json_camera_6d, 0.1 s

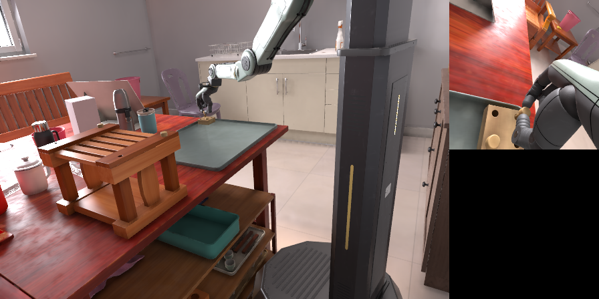R -105 -194 1677, 8 92 38, -59 -26 76, 4, tips 22 39 128, 24 70 130, 8 54 76, -14 51 68. Base. Camera 469, -9 -93 -36
{"arm": {"position": [-0.105, -0.194, 1.677], "rotation": [-0.803, 0.281, -0.526, -0.591, -0.262, 0.763], "gripper": 0.004, "thumb": [0.022, 0.039, 0.128], "index": [0.024, 0.070, 0.130], "middle": [0.008, 0.054, 0.076], "ring": [-0.014, 0.051, 0.068]}, "base": [0.000, 0.000, 0.000]}

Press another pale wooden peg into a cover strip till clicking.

{"arm": {"position": [-0.114, -0.202, 1.652], "rotation": [-0.800, 0.281, -0.529, -0.594, -0.259, 0.761], "gripper": 0.000, "thumb": [0.023, 0.044, 0.127], "index": [0.025, 0.065, 0.128], "middle": [0.008, 0.054, 0.076], "ring": [-0.013, 0.051, 0.067]}, "base": [0.000, 0.000, 0.000]}
